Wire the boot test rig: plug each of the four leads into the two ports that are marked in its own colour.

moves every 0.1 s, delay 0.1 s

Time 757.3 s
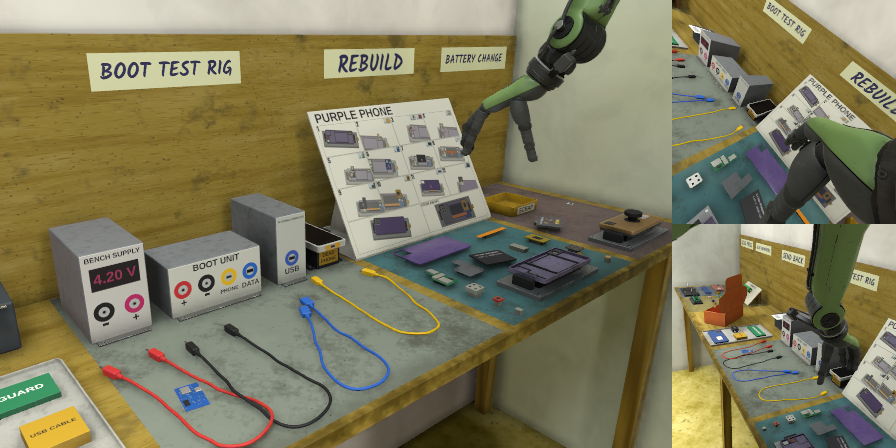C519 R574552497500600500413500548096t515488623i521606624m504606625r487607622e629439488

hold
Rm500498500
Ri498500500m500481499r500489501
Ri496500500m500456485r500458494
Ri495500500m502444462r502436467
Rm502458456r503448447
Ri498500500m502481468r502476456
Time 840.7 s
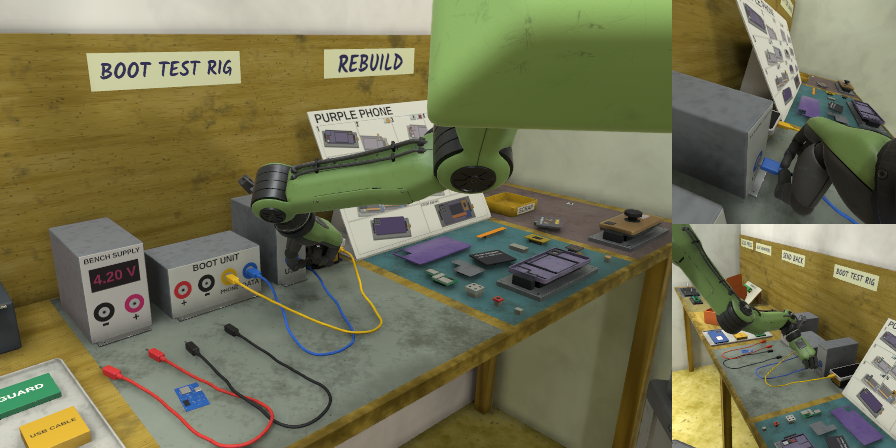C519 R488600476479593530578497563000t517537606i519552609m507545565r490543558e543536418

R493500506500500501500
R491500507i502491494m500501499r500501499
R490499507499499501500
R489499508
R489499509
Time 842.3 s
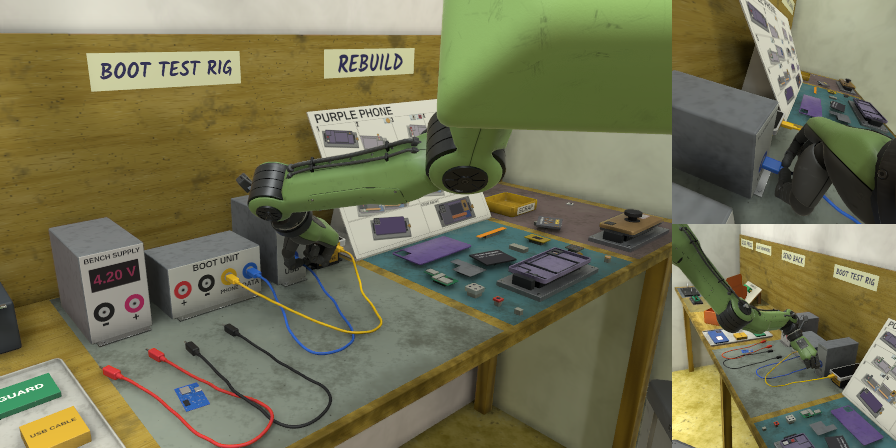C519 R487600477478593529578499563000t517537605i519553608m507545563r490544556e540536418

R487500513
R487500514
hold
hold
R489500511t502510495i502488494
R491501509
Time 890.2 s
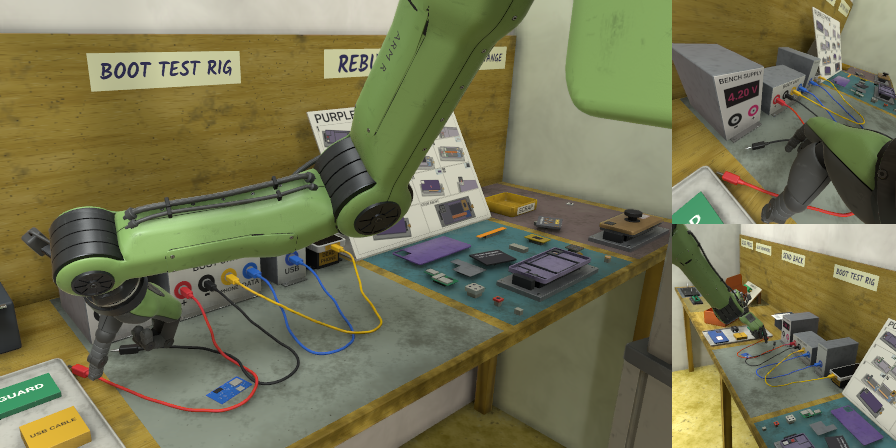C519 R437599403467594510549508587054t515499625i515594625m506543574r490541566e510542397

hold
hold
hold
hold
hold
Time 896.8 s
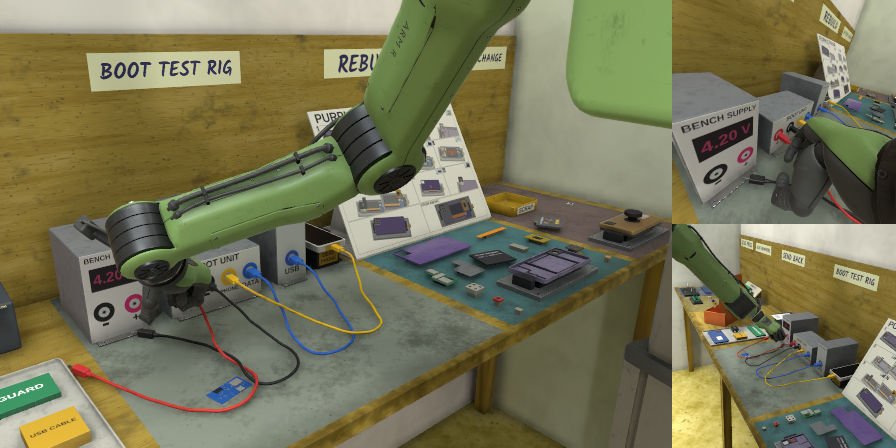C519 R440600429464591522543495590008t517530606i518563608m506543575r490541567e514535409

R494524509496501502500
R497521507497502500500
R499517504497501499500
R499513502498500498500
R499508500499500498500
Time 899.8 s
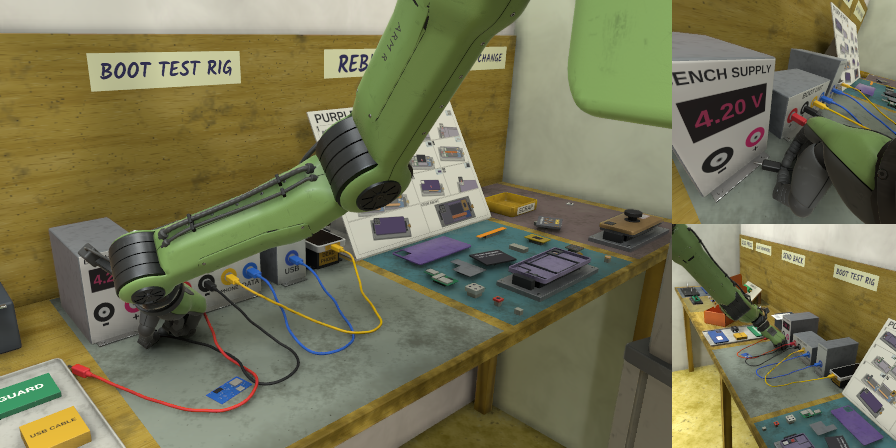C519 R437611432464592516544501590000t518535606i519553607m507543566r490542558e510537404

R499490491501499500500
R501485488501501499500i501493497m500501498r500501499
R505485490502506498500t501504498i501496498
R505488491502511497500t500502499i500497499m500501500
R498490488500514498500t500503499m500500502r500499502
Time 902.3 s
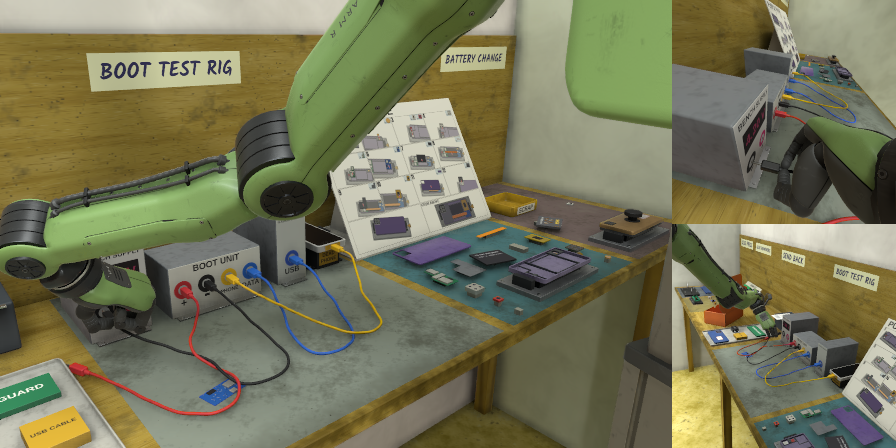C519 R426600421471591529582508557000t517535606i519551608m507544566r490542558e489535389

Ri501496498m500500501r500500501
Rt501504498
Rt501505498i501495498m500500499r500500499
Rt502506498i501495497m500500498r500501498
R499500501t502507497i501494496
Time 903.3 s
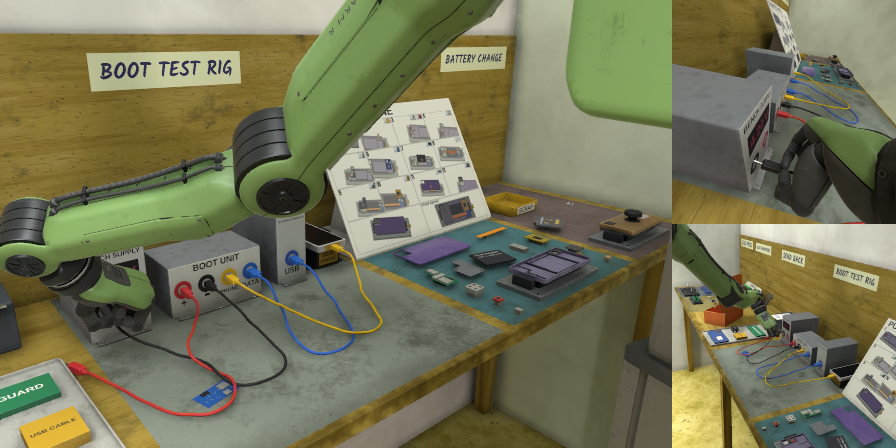C519 R425600422471591529582508557000t516536606i520550608m507545563r490543556e488534389

Rt501504499i500497498m500499501r500500501
Ri500496497m500499502r500499502
Ri499496498
R499500501m500500502r500499502
hold
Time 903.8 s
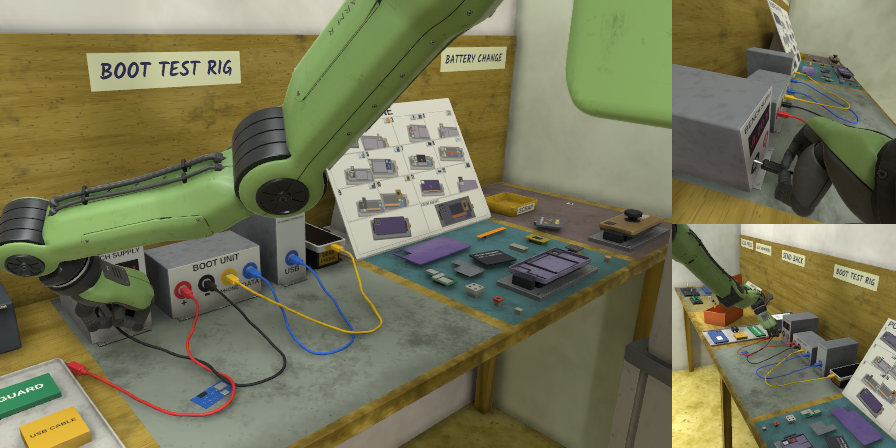C519 R425600422471591529582508557000t516535607i519551608m507544565r490542558e488534389

hold
Rt502504498i501496497
Rm500500501
R501500499r500500501
R503500496
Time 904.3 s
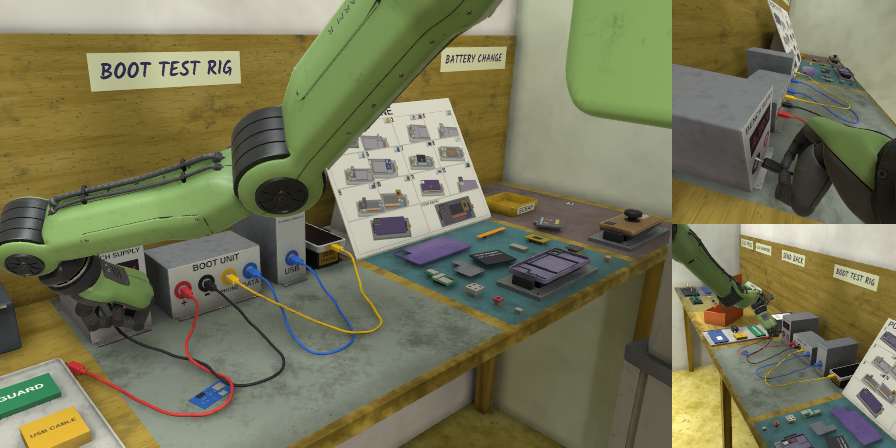C519 R425600422471591529582508557000t516536607i519551608m507544566r490542559e488534389

R504500494
R505500494500500499500
R504501495
hold
R501500499
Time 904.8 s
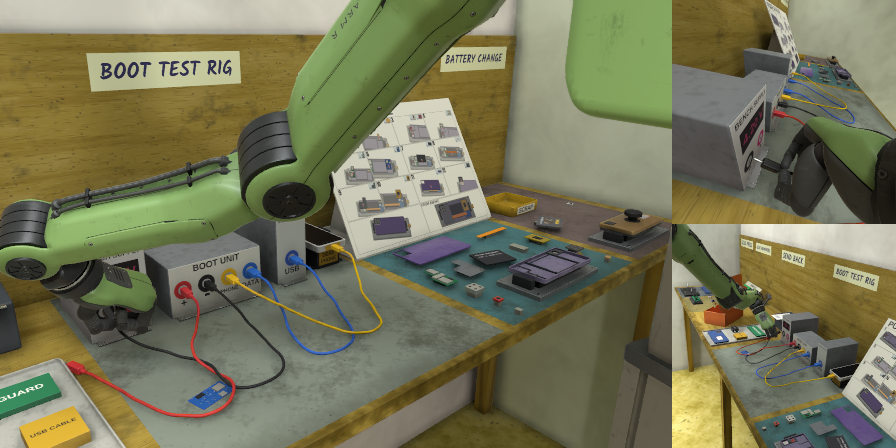C519 R427600420472591529582507557000t517536607i519551608m507544567r490542560e490535389

hold
hold
R500501500499500498500
R501502500498500496500
R500503500497499494500
R500503501497499494500
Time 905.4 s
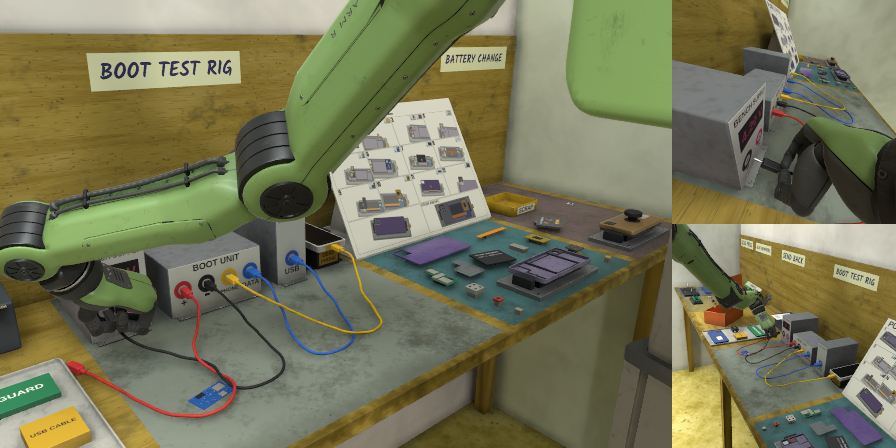C519 R428601420475593528582505557000t517536607i519551608m507544567r490542560e488534388

R500502502497499495500
R500501502497500495500
R499499502497500495500
R499497502497500495500
hold
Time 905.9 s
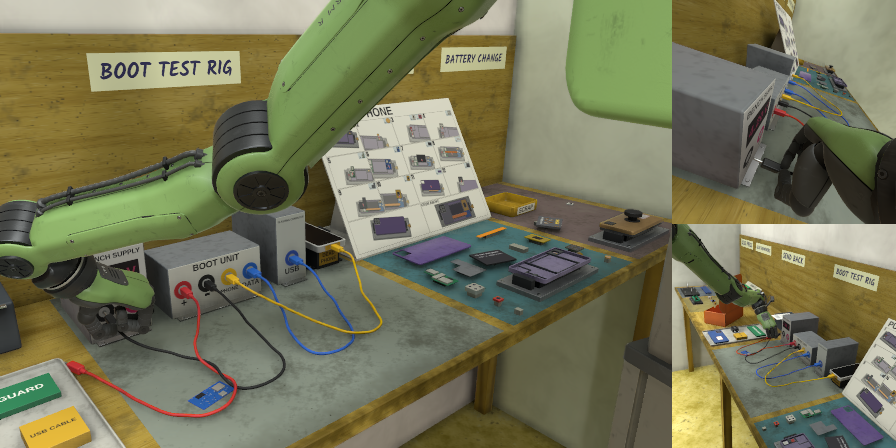C519 R428602420484596522582500558000t517536607i519551608m507544567r490542560e482531386

hold
R500500500
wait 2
R499501500
R499501501499500500500
R498501501
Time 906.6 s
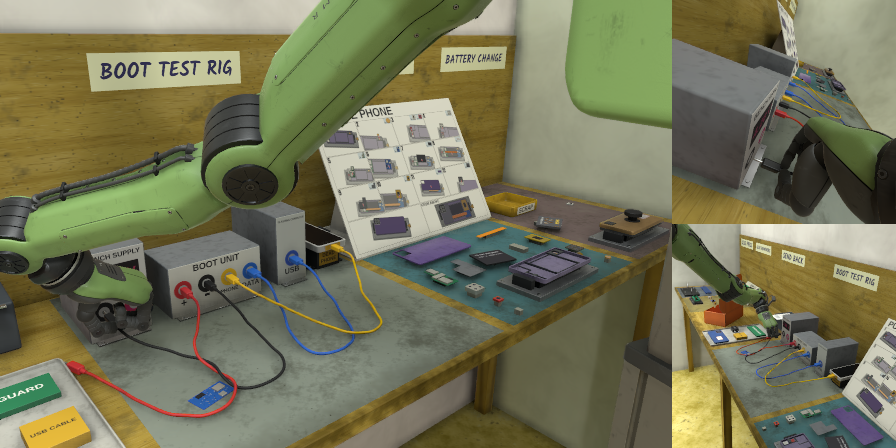C519 R427602421486597521582499558000t517536607i519551608m507544567r490542560e481531385

R498500501
hold
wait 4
R501500500
hold
hold
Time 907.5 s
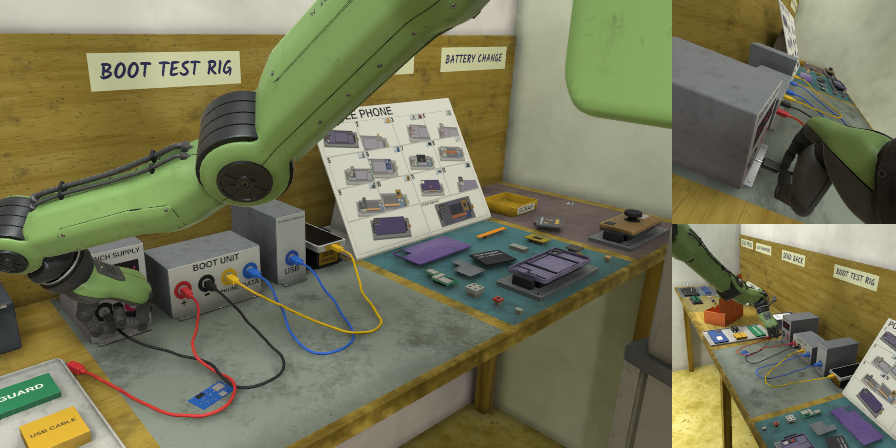C519 R427602421486597520582500558000t517536607i519551608m507544567r490542560e481530385

hold
R500499501
hold
R499499502
R499500502
R498500502500500501500
R498500502
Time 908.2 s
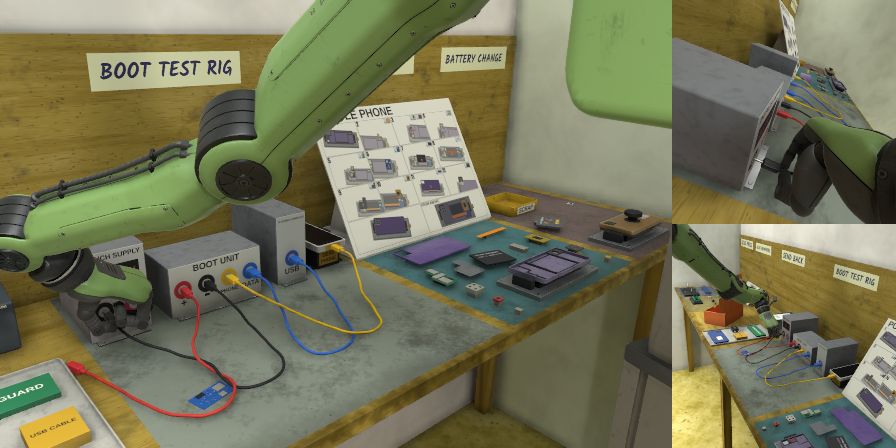C519 R427602422486597520582500558000t516536607i519551608m507544567r490542560e480529385

R498499502t502505498i501495497
Rm500500499r500500499
Rt502506497i501494496m500500498r500500498
Rt502505498i501495497m500500497r500501497
R501500499t502504499i501496498m500500499r500500499
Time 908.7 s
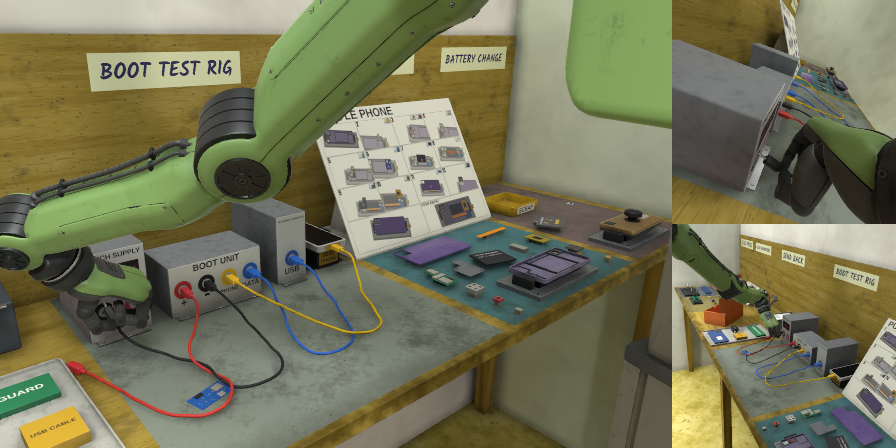C519 R426602423485597520582500558000t517536606i519551608m507544565r490542558e480529386

R506502496501498500500t501504499m500500501
R511505494503496500500i500496497r500499502
R513508500504491502500
R510508507504487504500
R509508509503484505500
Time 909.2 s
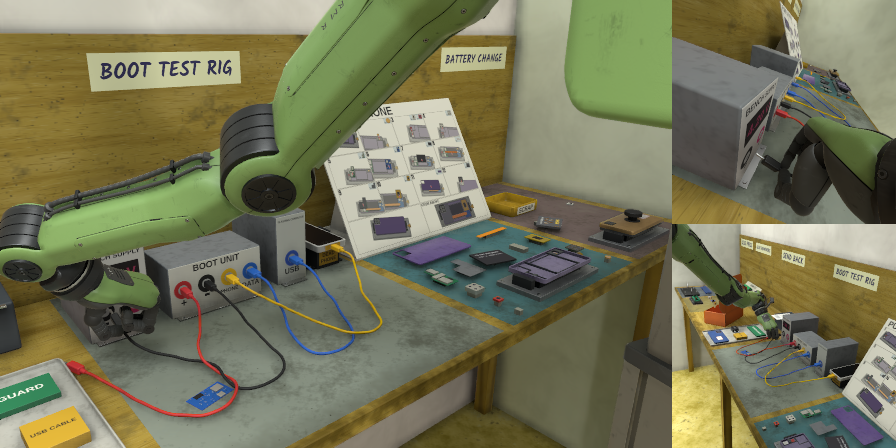C519 R430604422481596523576499565000t517536607i519551608m507544566r490542559e491535390

R509507507502484504500
R509507503502483504500
R508505501501483504500
R507504498500483503500
R504505496499485501500
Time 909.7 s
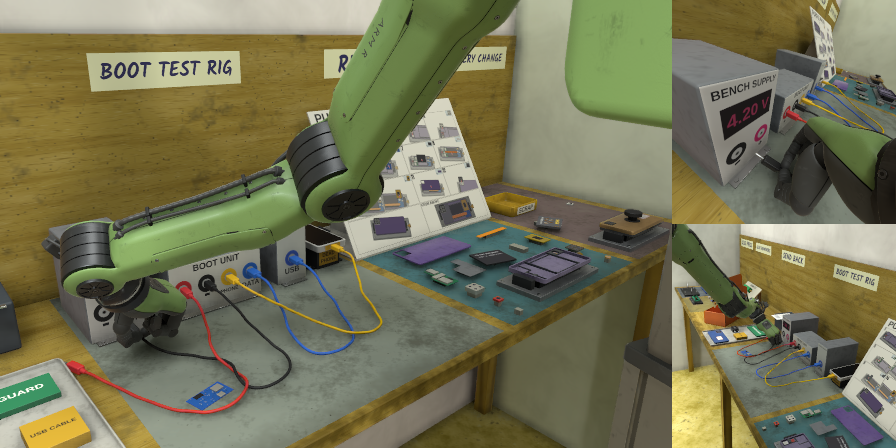C519 R434607425469593519556501583000t517536607i519551608m507544566r490542559e504538398

R503510497498490498500
R502513500498496496500
R502510501
R501504500
Ri501495497
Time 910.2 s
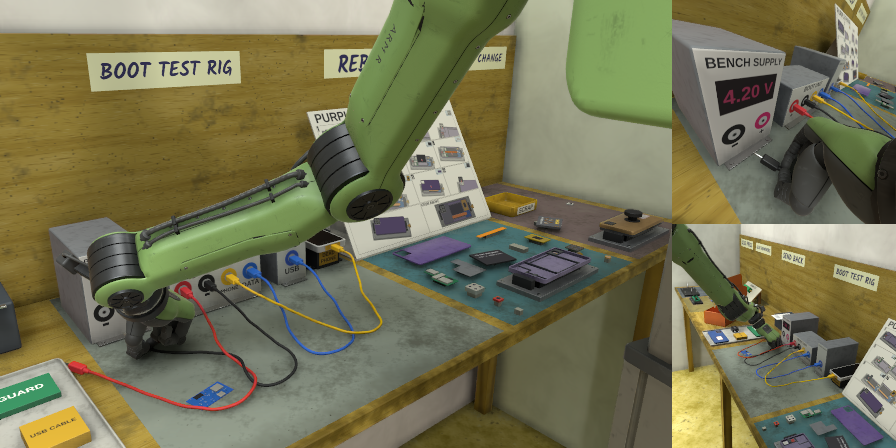C519 R435611424469594513543502590000t517536606i519551608m507544566r490542559e508539400

Rt500505498i501494497r500500499
Ri501493496m500500499r500501498
R501500500500496500500t501506497m500500498
R502499501500492500500t501507497i502492496r500501498
R502499502501489500500m500500498
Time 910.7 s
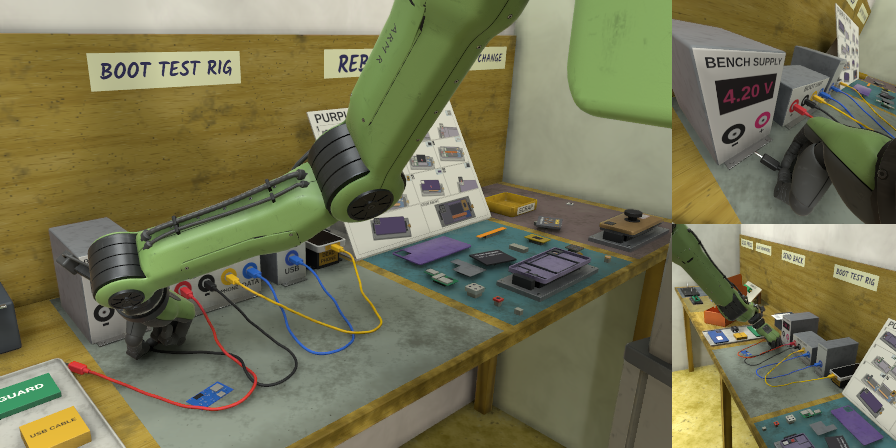C519 R435611424468594512539502592000t518536606i519551608m507545564r490543557e510539402

R502499503501488501500t500505498i501494497
R502499503501487501500i501495497
R501500503500487501500t500504498i501496497m499500501r500500501
R500502501500488501500m499500502r500499502
R499503500500491500500m500500503
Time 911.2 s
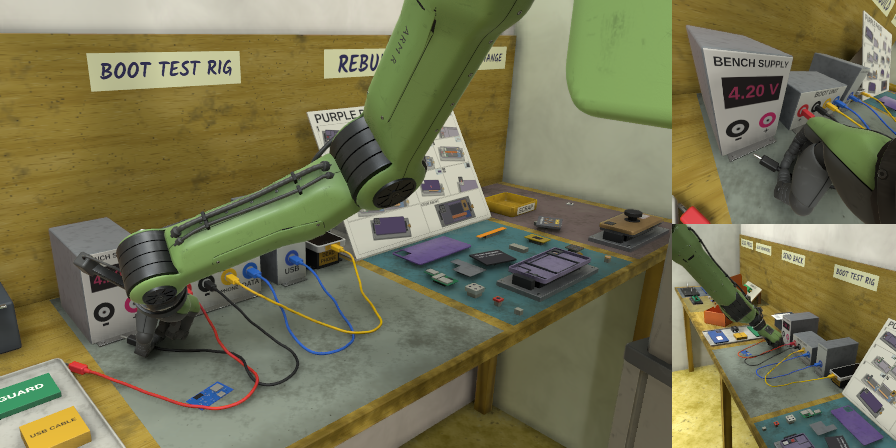C519 R436610425466594506520501598000t517536607i519551609m507544563r490543556e515537407

R499502500500495500500i501495497r500499502
Rt500504498r500500501
Rt500505498i501494497m500500499r500501499
Rt500506497i501493496m500500498
R500502500t501506497
Rt501504498i501497497m500500501r500499501
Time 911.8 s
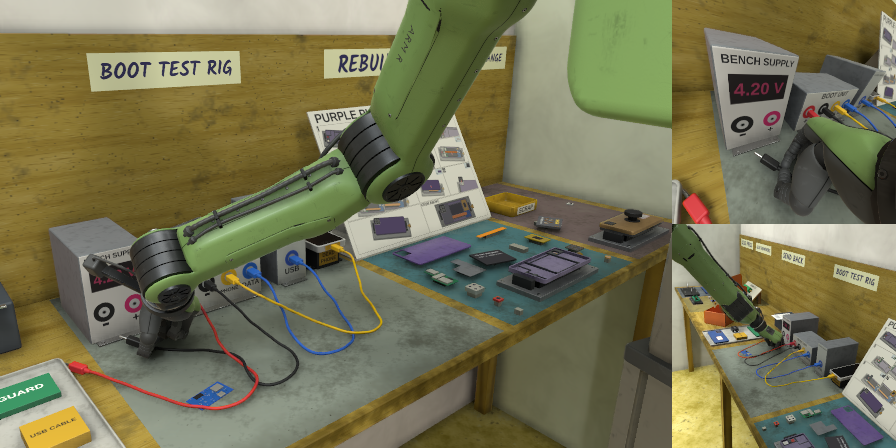C519 R436611425465594503512502599000t517536606i519551608m507544565r490543558e517536408

Rt500500499i499505499r500499505
Rt500497500i499509500m499500506
Rt500496501i499510501m500499505r500499506
Rt500495502i499509502r500499505
Ri499508502m500500502
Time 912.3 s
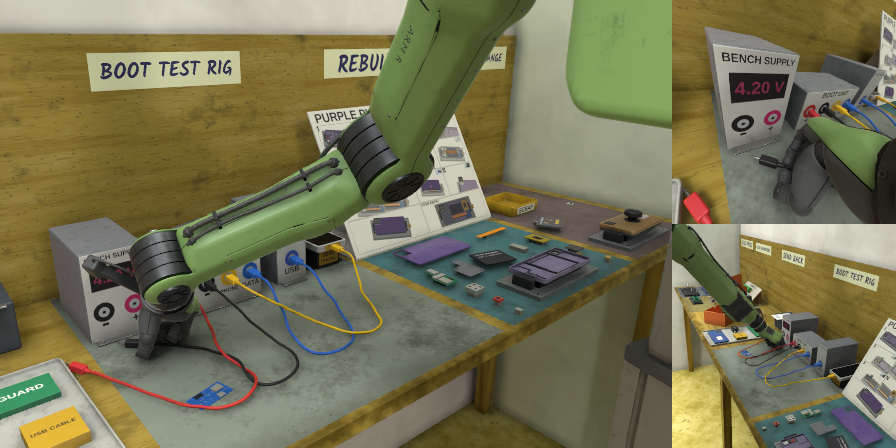C519 R436611424465594503511502599002t518534606i519559607m507544570r490541565e517536408

Rt500497501m500500504
Ri499505501
Ri499502501
Rt500502499i500498499r500500499
Rt500505498i501495499m500500497r500500497
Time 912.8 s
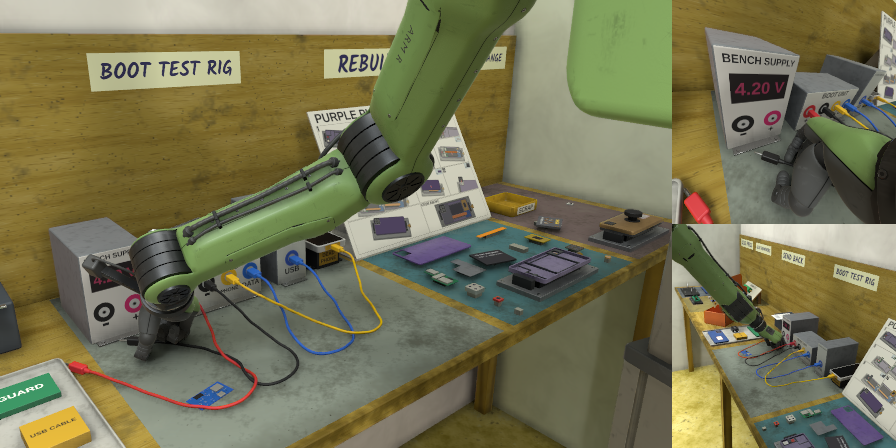C519 R436611424465594503511502599006t518532606i518563607m507543574r490541566e517536408

Rt500507497i501494498
Rm500500497r500500497
Rt500503499i500497499m500500497r500500497
Rt500495503i499504503m500500502r500500503
Ri499505504
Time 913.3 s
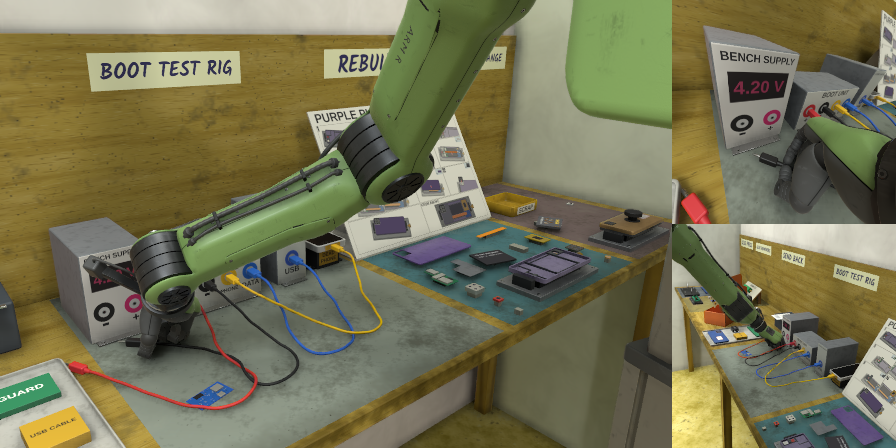C519 R436611425465594503512502599000t518538604i519557605m507543570r490541562e517536408

Ri499506504m500500502
Rt500496502i499505503m499500502r500500501
Rt499497501
R500501501i499504502m500500502
R498500502
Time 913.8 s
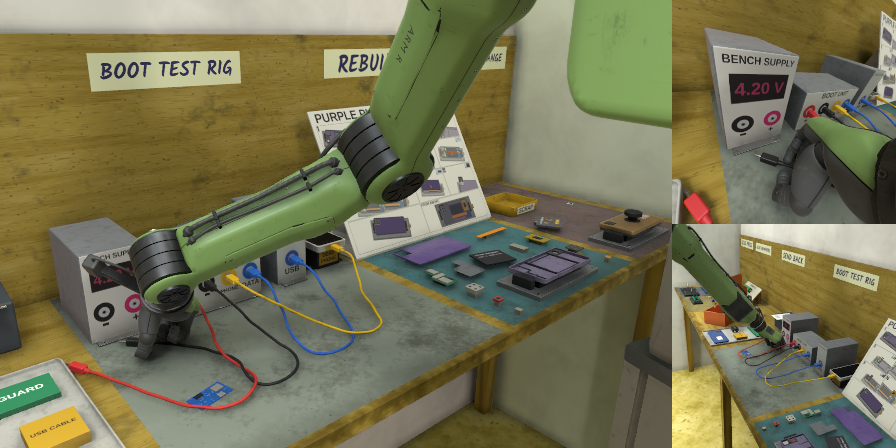C519 R436611424465594503512502599004t518532606i518561608m506543574r490541566e517536408

R497499503
R497500503
R498501502t500501500
R499502501
R499503501
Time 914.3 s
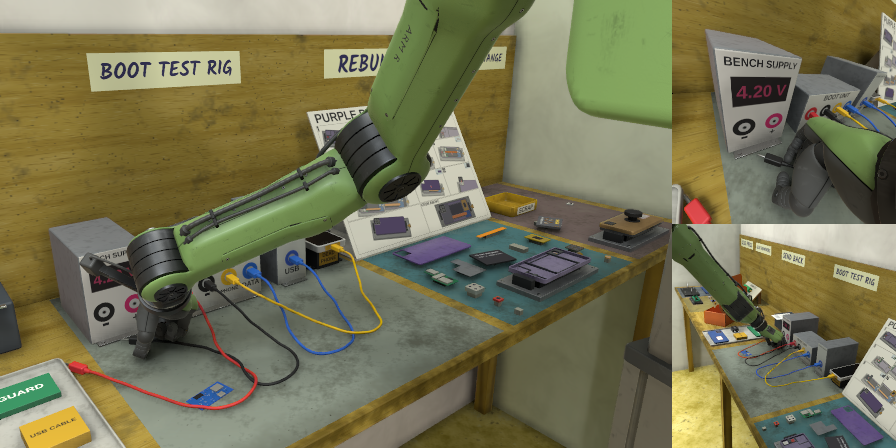C519 R435611425465594503512501599006t517532607i518563608m507543574r490541566e516536408

Ri499500501
R500503500
hold
hold
Ri500500501
Rt501501499
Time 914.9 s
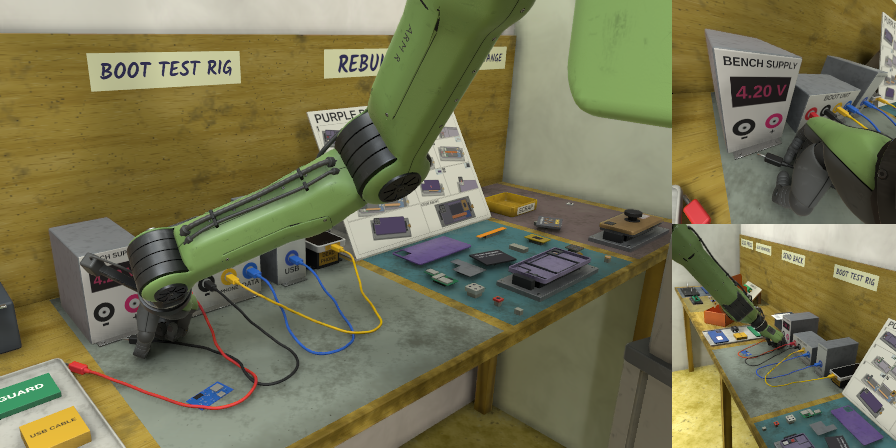C519 R435611426465594503512501599004t518533606i518562608m507543574r490541566e516536408

Ri500499500
hold
Rt500499500
hold
hold
hold
hold
Ri500499501
hold
hold
hold
hold
hold
hold
Ri499499501
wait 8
Ri500498501
hold
hold
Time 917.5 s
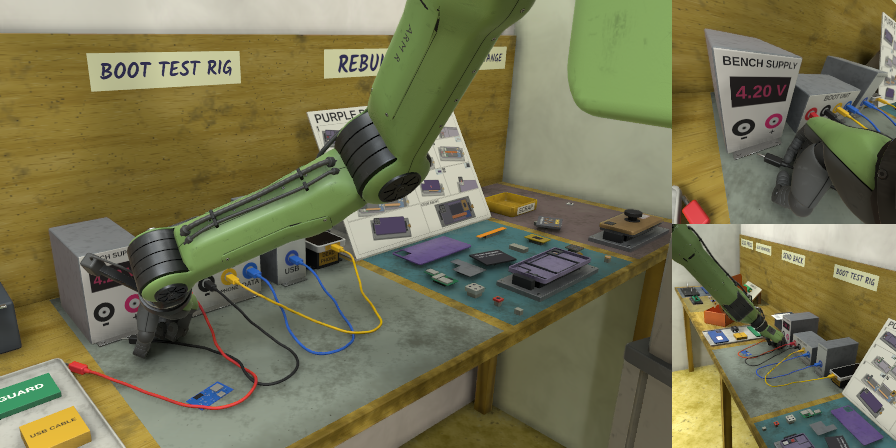C519 R435611426465594503512501599004t518532606i518561608m507543574r490541566e516536408

hold
hold
Ri499500500
hold
hold
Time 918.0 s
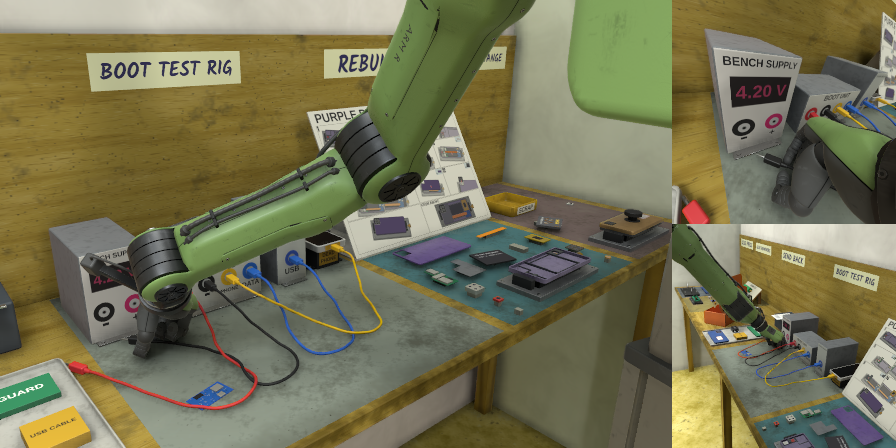C519 R435611426465594503512501599004t518532606i518560608m507543574r490541566e516536408

Ri499500501
Ri499501501
hold
hold
hold
hold
hold
hold
hold
Ri499501501
hold
hold
hold
hold
hold
hold
hold
hold
hold
Ri499501502
hold
hold
hold
hold
hold
hold
hold
hold
Ri499502501
hold
hold
hold
hold
hold
hold
hold
hold
hold
hold
hold
Ri499501501
hold
hold
hold
hold
hold
hold
hold
hold
R500502500
R500501500
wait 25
Ri500500501
hold
hold
hold
hold
hold
Ri499501501
hold
hold
hold
R501501500t500498500i499504500
R502500501500500500500
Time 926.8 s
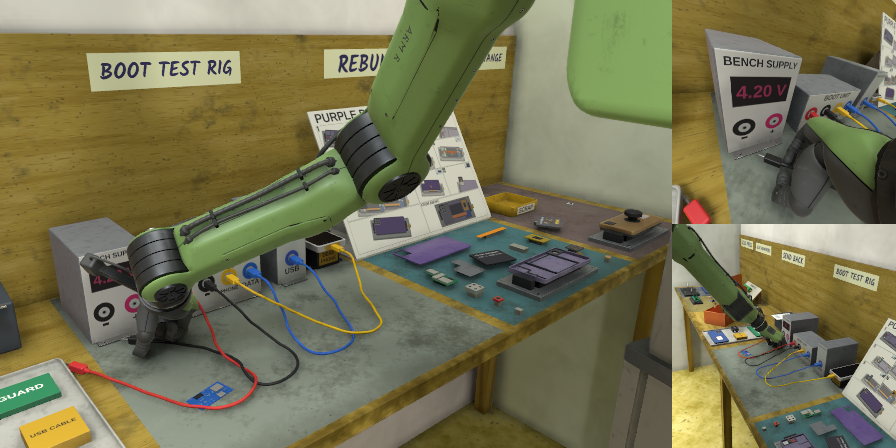C519 R435611426465594503512501599004t518532606i518561608m507543574r490541566e516536408

R502501502i499504500
R500502501i499503501
R500502500
Ri499502501
Rt500504501i500497501
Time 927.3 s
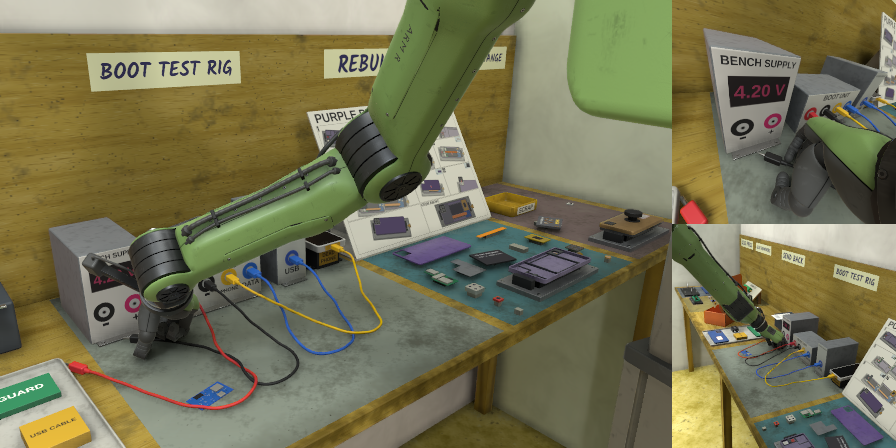C519 R435611426465594503512501599008t518531606i518564608m507543574r490541566e516536408

Rt500505500i501496500
Ri501495500
Ri501495500
Ri500495500
Ri500496500
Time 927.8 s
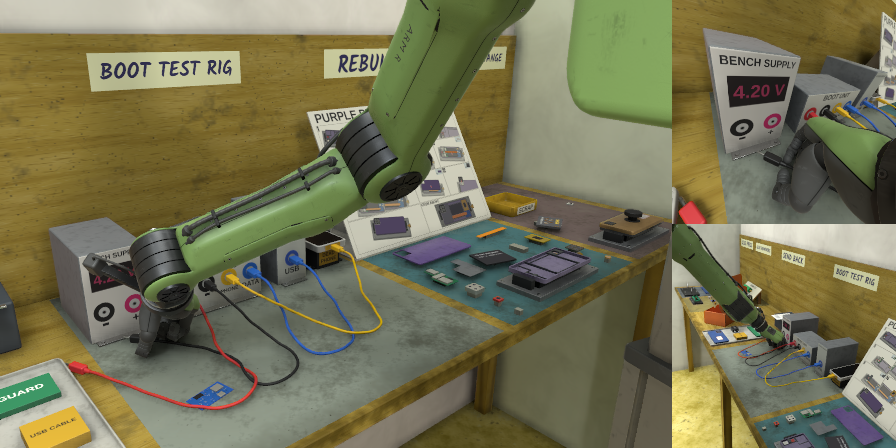C519 R435611426465594503512501599001t518535606i519560607m507543574r490541566e516536409

Rt499501500i500496500
Rt499502501i500496501
Rt499503501i500496501
Ri501496500
Rt500499500i500499500
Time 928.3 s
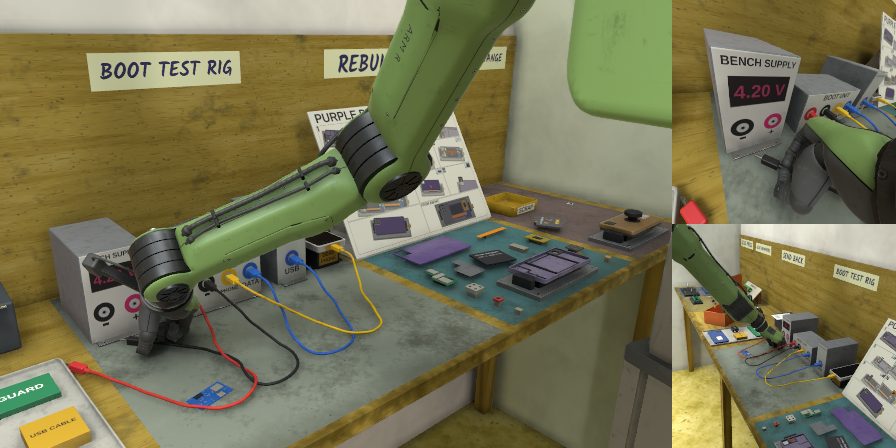C519 R435611426465594503512501599000t518537606i519554608m507543574r490541566e516536408

Rt500502498i501496498m500500499r500500499
Rt501505497i501494497m500500497r500500497
Rt500506497i501494497
Ri501494497m500500497r500500497
Rm500500497r500500497
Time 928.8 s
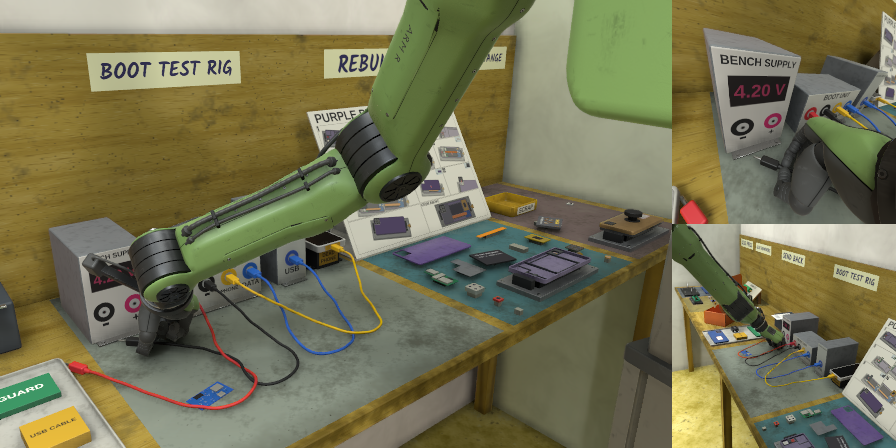C519 R435611426465594503512501599000t518537606i519553607m507543572r490541564e516536408

Rm500500497
Rm500500497r500500497
hold
Rm500500497r500501497
hold
R500499499500501500500m500500497r500501498
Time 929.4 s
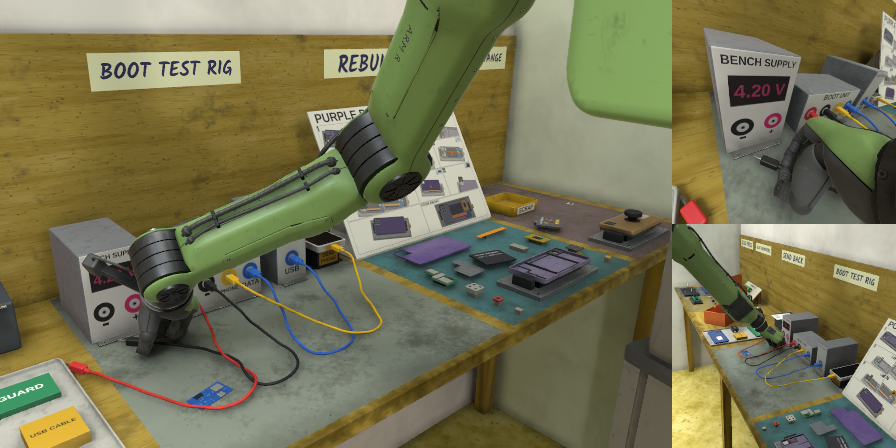C519 R435611426465594503512501599000t518537606i520552607m507543566r490541558e516536408

R500492496501505500500
R499485493501510500500t500505498i500495498m500501498r500501498
R497484493501514501500t500503499i500497499r500501499
R497487494501517501500m500501500r500500501
R496490495500517500500m500500502
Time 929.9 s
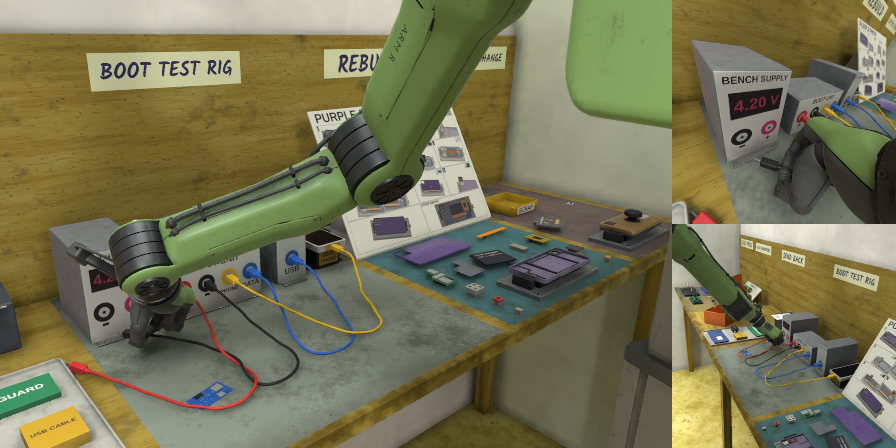C519 R435606424465593510527500596000t518537606i519553608m507544563r490543556e514536407

R496492495500517500500r500499502
R496494495499517500500m500500502r500500502
R495494494499517501500
R493494493499517501500
R491495492499517501500
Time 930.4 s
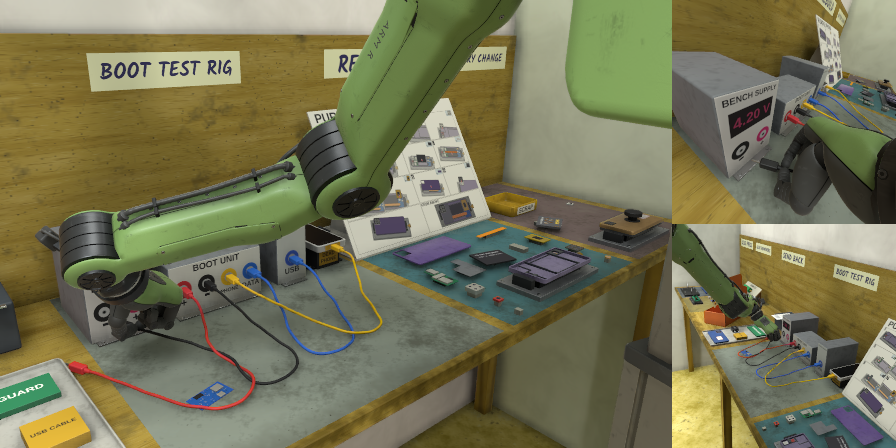C519 R432602421469593519555501583000t518537606i519553608m507544566r490542559e505538400

R491496493499517502500
R492497495499517502500
R494499497499514501500
R496499499499511500500
R498500500500506500500
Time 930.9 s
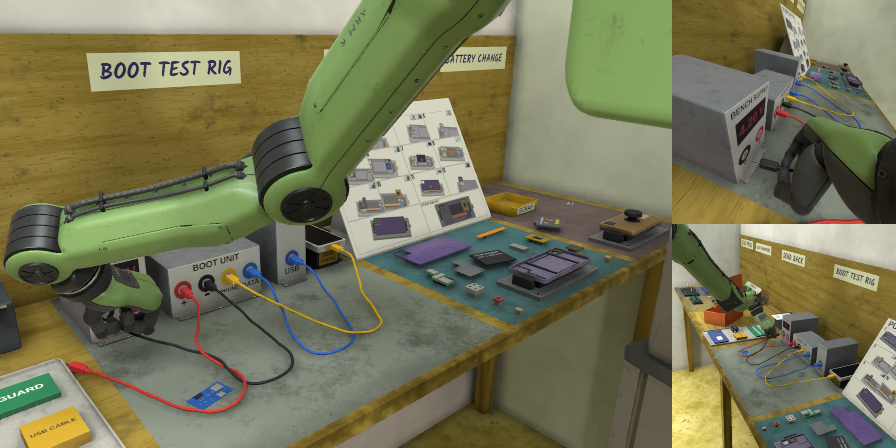C519 R428601419474593526577504563000t518537606i519553608m507544566r490542559e492536390

hold
R501500500
hold
hold
R499499501500502501500
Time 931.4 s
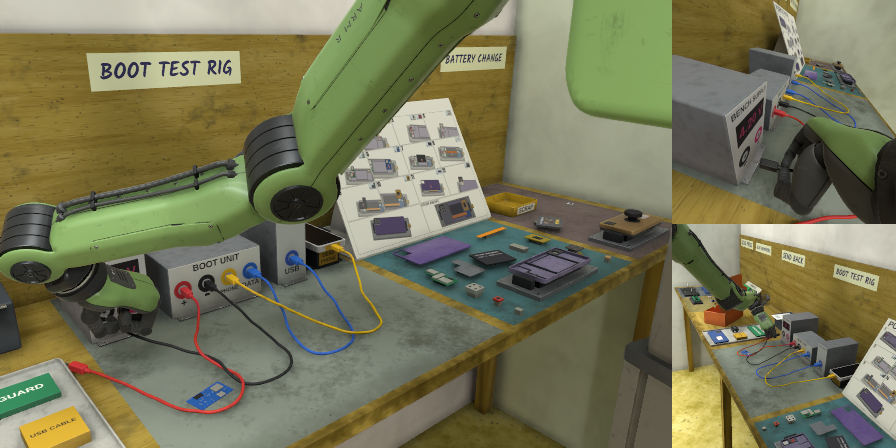C519 R428601419474593526578505562000t518537606i519553608m507544566r490542559e491536390

R498499502501503502500
R497499502501504503500
R497499501501504502500
hold
R499500501500501500500
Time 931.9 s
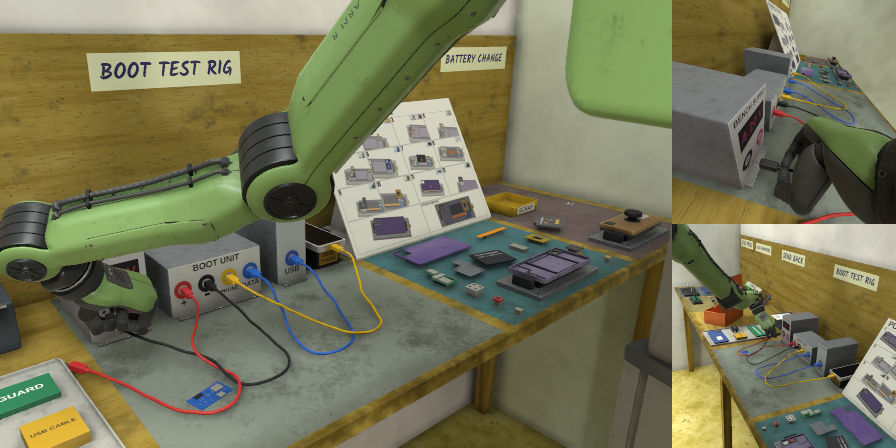C519 R427600420472592529582507557000t518537606i519553608m507544566r490542559e490535389

hold
hold
hold
R499500500
R498499501500500501500
R498499501
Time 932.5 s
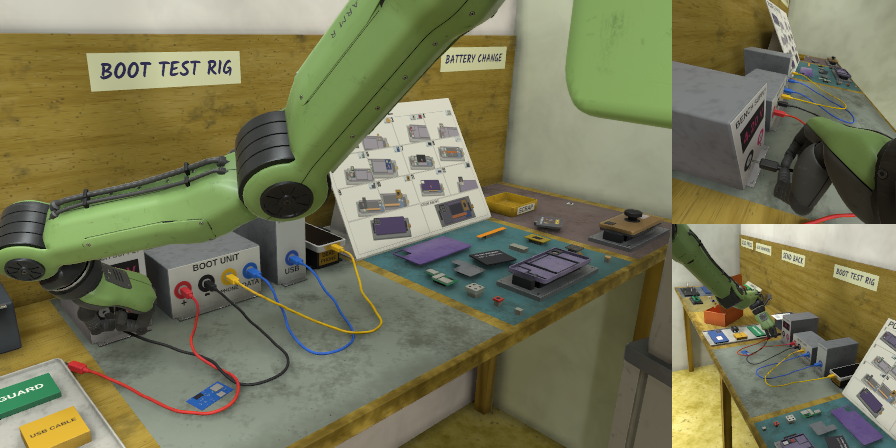C519 R426600420472592529582507557000t518537606i519553608m507544566r490542559e489535389

R498500502
R498500502
R498500502
hold
hold
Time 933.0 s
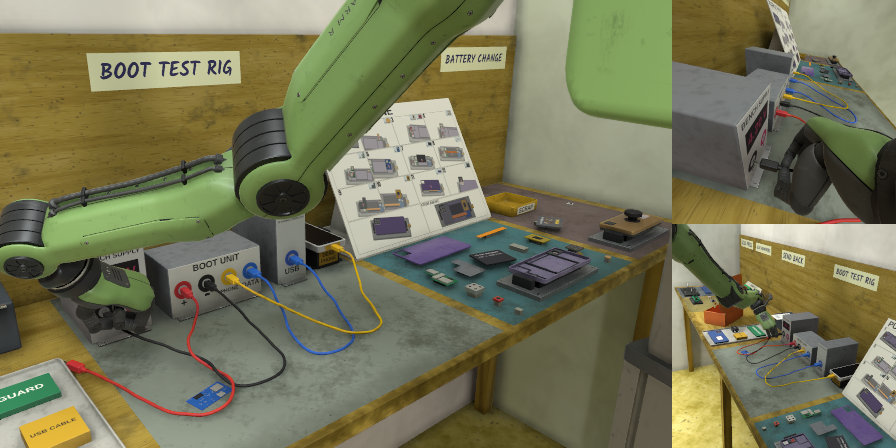C519 R426600421472592528582508557000t517537606i519553608m507544566r490542559e488534389

hold
R498500503500500500500
R496501504t501505498i501496498
R494500505499500501500i501495497m500500499r500500499
R493499506t501506497i501494497m500500498r500501498
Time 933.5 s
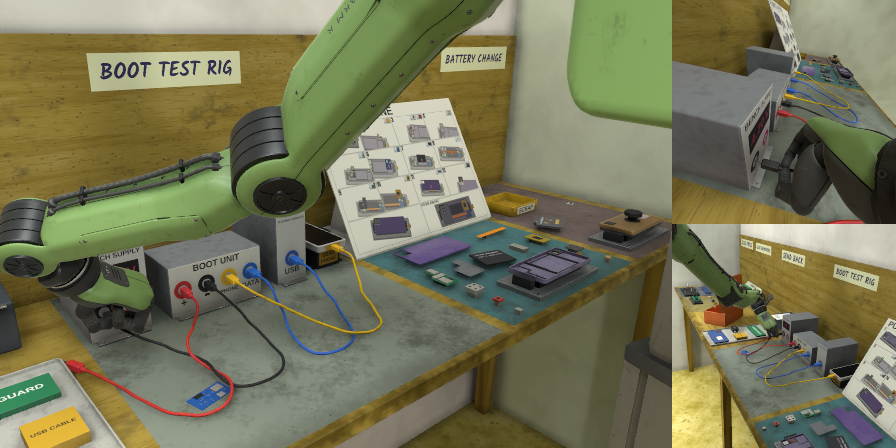C519 R425601422472592528582508557000t516537606i519553608m507544566r490542559e487534389

R492499508499500501500t502507497i501494496
R492499508499500501500i501493496m500501498r500501498
R490498510t503508496i502492495
R489498511499500502500
R488500510
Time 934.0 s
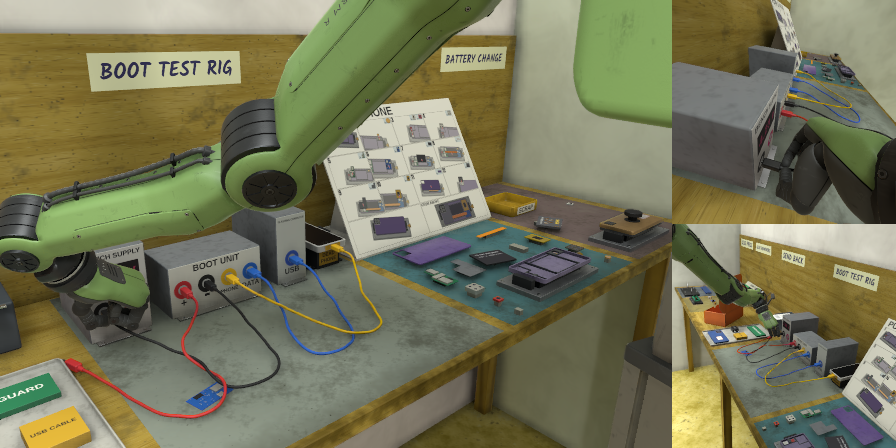C519 R424601423471592527582509556000t517538606i522554608m507545563r490543556e484532388

R487499509499499503500
R487497511i498491496
R487496512
R488496512
R490498511499499501500
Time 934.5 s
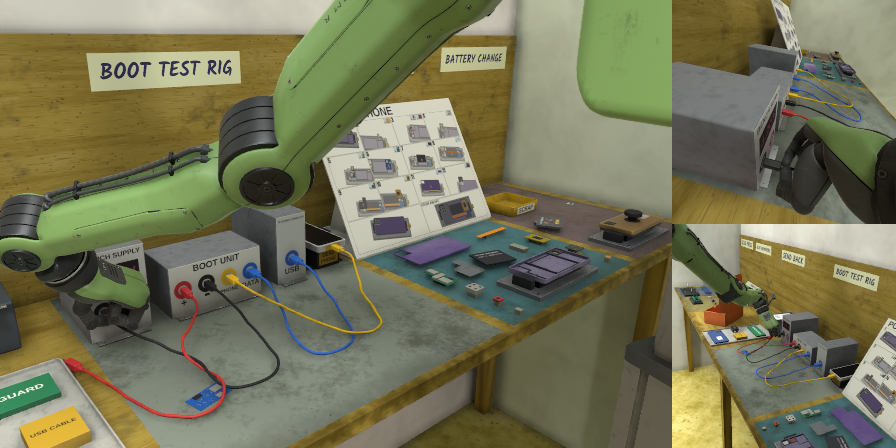C519 R423600423470591527582510556000t516539605i519555607m507545563r490543556e484532388

hold
hold
R492498509500499500500t502508496i502489495
R493498507t503509495i503488494
R495499505
